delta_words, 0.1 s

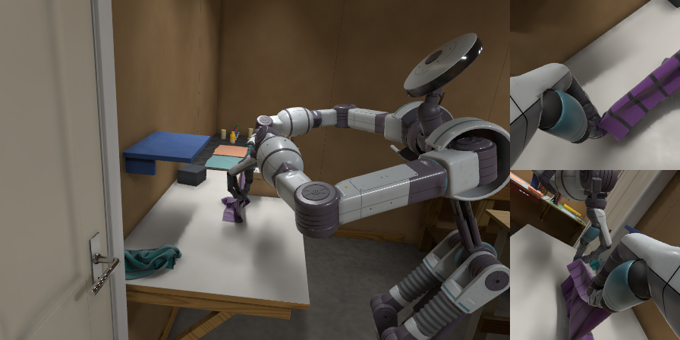R 23 492 1514, -14 89 -43, -27 -45 -85, 0, tips 18 52 154, 28 63 155, 5 62 155. L -11 537 1297, 13 99 -1, 99 -13 -7, 0, tips 18 -50 154, 25 -67 156, 6 -64 154. Base. Camera 1509, 2 32 95, 100 -7 0

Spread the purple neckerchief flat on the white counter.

R right 18 down 15 near 5 tipnear 1 cw 1t507531487i500480491m501489494 L right 14 down 10 near 4 tipright 1t508466485i504524490m501510496 B500500500
